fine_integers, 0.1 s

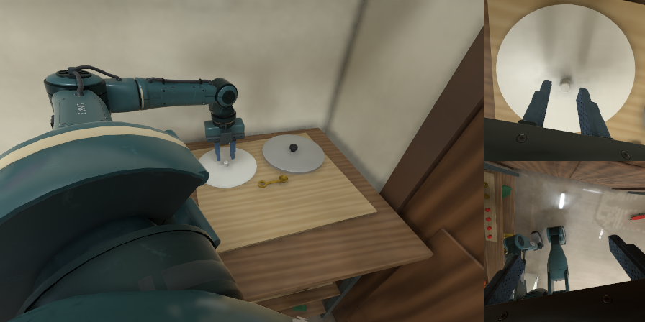R 338 -239 251, 0 0 -100, 1 -100 0, 110. L 340 542 51, -2 1 -100, 93 -38 -2, 34. Base. Head 55 40. Camera 78 70 485, 43 63 -65, 82 -57 0
33796,-23851,25118,31373,123,-16,11000,33989,54236,5072,-25971,-17451,152,3396,0,0,0,9668,7040

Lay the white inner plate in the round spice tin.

33794,-23854,25120,31374,121,-17,11000,34065,54187,4962,-25992,-17461,117,3396,-14,5,0,9661,7039
